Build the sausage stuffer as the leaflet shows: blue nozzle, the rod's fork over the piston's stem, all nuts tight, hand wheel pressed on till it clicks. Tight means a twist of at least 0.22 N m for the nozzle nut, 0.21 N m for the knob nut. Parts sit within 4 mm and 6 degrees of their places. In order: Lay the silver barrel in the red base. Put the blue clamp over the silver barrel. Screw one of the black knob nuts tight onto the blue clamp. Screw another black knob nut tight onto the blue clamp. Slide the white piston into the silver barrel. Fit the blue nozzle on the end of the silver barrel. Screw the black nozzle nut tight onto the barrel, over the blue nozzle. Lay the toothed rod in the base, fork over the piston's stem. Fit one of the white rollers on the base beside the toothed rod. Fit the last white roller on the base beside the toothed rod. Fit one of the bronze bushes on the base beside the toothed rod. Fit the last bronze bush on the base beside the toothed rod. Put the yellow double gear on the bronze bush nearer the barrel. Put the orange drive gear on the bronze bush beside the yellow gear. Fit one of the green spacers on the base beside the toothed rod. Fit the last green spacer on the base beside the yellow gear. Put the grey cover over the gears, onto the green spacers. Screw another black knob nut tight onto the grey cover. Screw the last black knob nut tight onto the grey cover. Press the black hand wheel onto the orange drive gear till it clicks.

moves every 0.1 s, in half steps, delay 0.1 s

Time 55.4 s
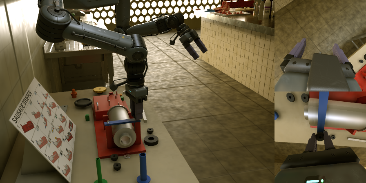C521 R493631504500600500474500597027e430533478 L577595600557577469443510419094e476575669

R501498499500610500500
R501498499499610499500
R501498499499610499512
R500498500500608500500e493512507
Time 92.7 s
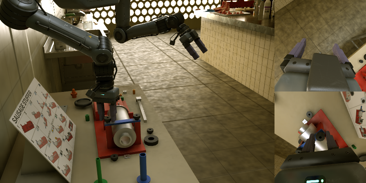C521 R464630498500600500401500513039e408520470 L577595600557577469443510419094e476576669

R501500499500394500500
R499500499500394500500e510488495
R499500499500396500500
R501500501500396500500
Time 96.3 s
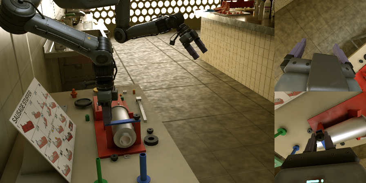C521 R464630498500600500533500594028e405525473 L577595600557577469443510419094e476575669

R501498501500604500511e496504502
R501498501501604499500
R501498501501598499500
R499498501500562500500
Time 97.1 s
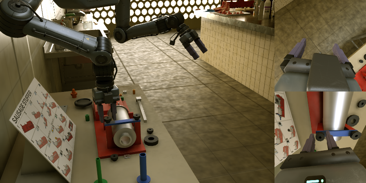C521 R465630498500600500594500535039e403527474 L577595600557577469443510419094e476575669

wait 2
R499502501500492500500
R499502501500454500500
R500500500500412500500
R501500499500394500500e510486493
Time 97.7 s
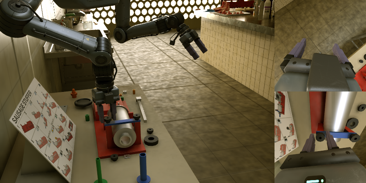C521 R465630498500600500576500565039e403526474 L577595600557577469443510419094e476575669

R499500499500392500500
R499500499500392500500
R499500501500390500500
R501500501500390500500
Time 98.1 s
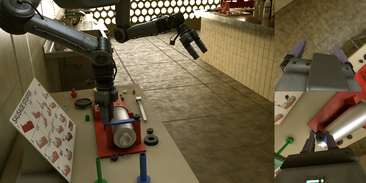C521 R464630498500600500503500600039e405524472 L577595600557577469443510419094e476575669

R500500500500390500500
R500500500500390500500e511488494
R500500500500392500500
R501498499499392499500
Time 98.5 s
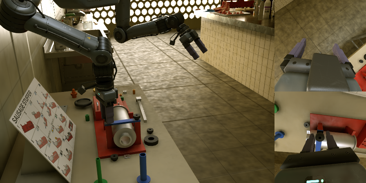C521 R464631498500600500428500569039e407522471 L577595600557577469443510419094e476575669

R500500500499390499500
R500500500500390500500
R501500499500390500500e514488494
R500500500500390500500
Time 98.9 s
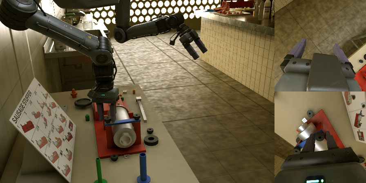C521 R465630498500600500400500503039e409520470 L577595600557577469443510419094e476576669

R500500500500392500500
R500500500500392500500
R500500500500390500500
R500500500499390499500e510486495
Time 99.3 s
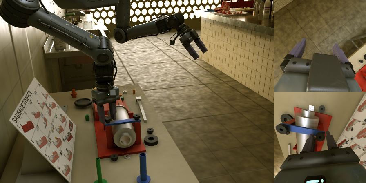C521 R465630498500600500431500428039e410518470 L577595600557577469443510419094e476576669

R500500500499392499500
R500498500500390500500
R500500500500390500477
R500500500500390500500
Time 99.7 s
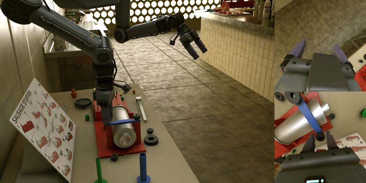C521 R465630498500600500508500400039e412516469 L577595600557577469443510419094e476576669

R500500500500398500500e514488497
R500500500500438500500
R499500501500488500500
R499500501500544500500
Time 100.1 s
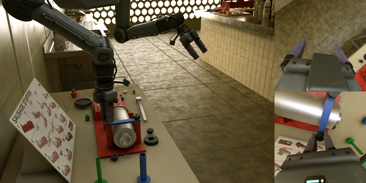C521 R465630498500600500561500421027e414514468 L577595599557577469443510419094e476576669

R499500501501588501500
R499500501500608500500
R499500501500610500500
R499500501501610501500e493506502
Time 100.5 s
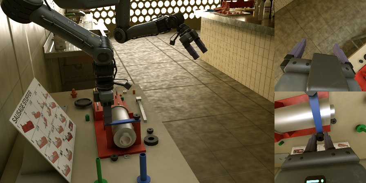C521 R465630498500600500500500400027e412517469 L577595599557577469443510419094e476576669

R499500501500610500500
R499500501500608500500
R499500501501608499500
R499500501501610499500
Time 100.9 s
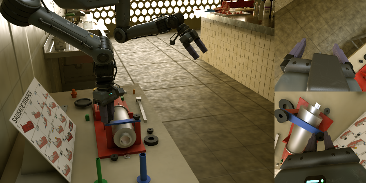C521 R465631498500600500426500433027e410519470 L577595599557577469443510419094e476576669

R499500501500610500500e493506502
R499500501500610500500
R499498501501610499500
R499498501501610499500
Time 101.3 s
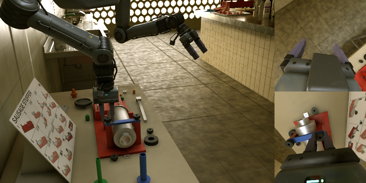C521 R465631498500600500401500510027e408521471 L577595600557577469443510419094e476576669

R499498501501608499500
R499498501501608499500e494504503
R499498501500610500500
R499498501500610500500
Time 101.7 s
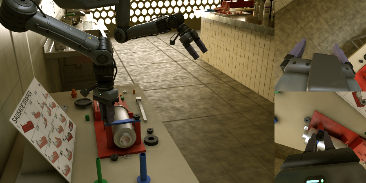C521 R465631498500600500441500581027e407523472 L577594600557577469443510419094e476576669

R499498501501610499500
R499498501500610500500
R499498501500610500500e494504503
R499498501500608500500
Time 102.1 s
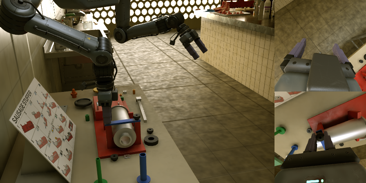C521 R465631498500600500531500595027e405525473 L577594600557577469443510419094e476576669

R499498501500608500512
R499498501500610500500
R499498501500602500500
R499498501500562500500
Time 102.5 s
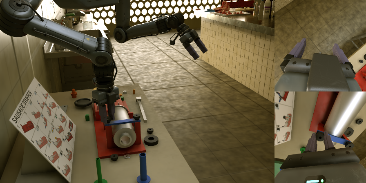C521 R465631498500600500586500551027e403527474 L577595600557577469443510419094e476575669

R500498500500522500500
hold
hold
hold
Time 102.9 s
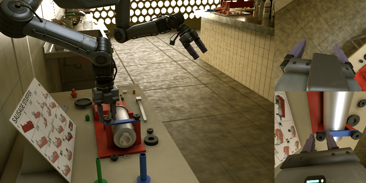C521 R464630498500600500594500534039e403527474 L577595600557577469443510419094e476575669

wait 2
R501502501500492500500
R501502501500454500500e504490493
R500500500500412500500
R500498497500394500500
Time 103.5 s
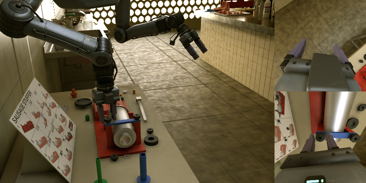C521 R465631498500600500583500556039e404526473 L577595600557577469443510419094e476576669

R500500500500392500500
R500500500500390500500
R500500500500390500500e508488494
R500500500500392500500
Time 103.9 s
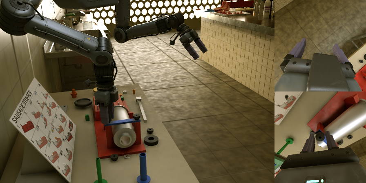C521 R465631498500600500514500599039e405524472 L577595600557577469443510419094e476576669

R500500500500390500500
R500500500500390500500
R500500500500392500500
R500500500500390500500e510486493
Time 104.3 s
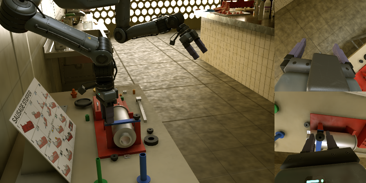C521 R465631498500600500428500570039e407523472 L577595600557577469443510419094e476575669

R500500500500390500500
R500498500499392499500
R499500501500392500500
R500500500500390500500
